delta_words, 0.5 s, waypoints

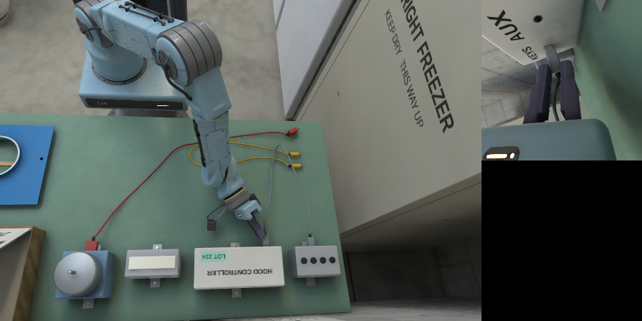R 147 816 149, 58 26 -77, -14 97 22, 12. Camera 1653, 11 91 39, 99 -12 0

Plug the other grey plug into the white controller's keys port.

R left 1 down 1 near 15 tipaway 0 close 12
